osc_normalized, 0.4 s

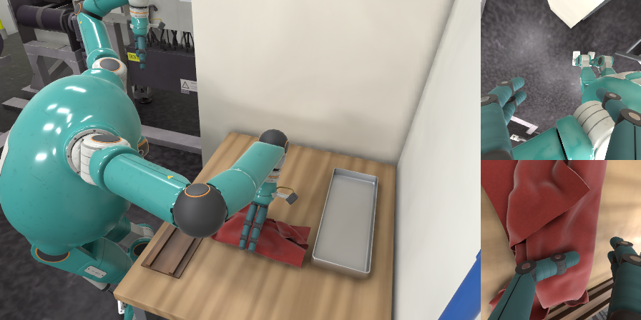R 414 -371 887, -24 -33 -91, -53 -74 41, 47, tips 0 15 127, 12 79 144, -12 79 144. L 197 328 1101, -10 -1 -99, -1 -100 1, 106, tips 0 62 145, 12 -61 146, -12 -61 146. Base. Camera 208 -950 1583, 21 77 -60, 97 -26 1

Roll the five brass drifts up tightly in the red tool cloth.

[-0.135, -0.173, -0.002, 0.000, 0.000, 0.000, 0.25, 0.000, 0.000, 0.000, 0.000, 0.000, 0.000, 0.000, 0.000, 0.000, 0.000, 0.000, 0.000, 0.000, 0.000, 0.000, -0.70, 0.000, 0.000, 0.000, 0.000, 0.000, 0.000, 0.000, 0.000, 0.000, 0.000, 0.000, 0.000]
